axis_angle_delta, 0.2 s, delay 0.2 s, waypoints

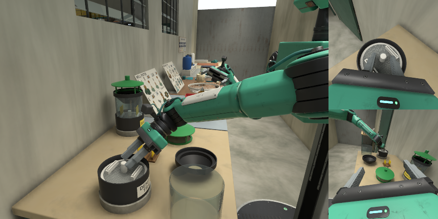R 438 -223 1112, 42 91 -7, 84 -36 40, 110. L 739 384 963, 68 42 -60, 52 -85 0, 40. Base. Camera 567 873 1290, 12 -94 -32, -99 -12 -1

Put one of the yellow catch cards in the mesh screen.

right position: 0.0 0.0 0.0
left position: -3.9 -5.9 2.4; rotation: -0.01 0.05 -1.00 9.6; gripper: 7.0
base: 0.0 0.0 0.0
